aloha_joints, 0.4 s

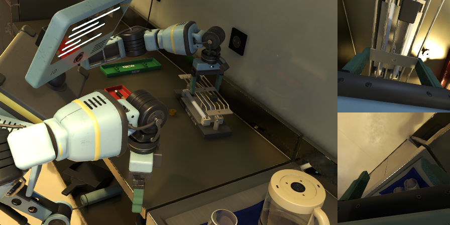R joints 24 129 34 110 131 -91 36, 424 -338 211, 0 0 -100, 0 100 0, 110. L joints 136 39 -82 61 -90 106 -48, 647 351 111, 0 0 -100, -94 -33 0, 92. Torso joints 248. Base. Camera 415 -1079 881, 6 85 -53, 99 -1 11
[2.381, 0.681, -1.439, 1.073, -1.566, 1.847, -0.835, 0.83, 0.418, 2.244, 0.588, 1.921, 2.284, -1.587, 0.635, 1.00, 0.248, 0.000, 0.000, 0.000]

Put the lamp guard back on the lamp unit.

[2.397, 0.691, -1.488, 1.084, -1.536, 1.818, -0.842, 0.76, 0.422, 2.246, 0.590, 1.918, 2.287, -1.591, 0.635, 1.00, 0.246, 0.000, 0.000, 0.000]
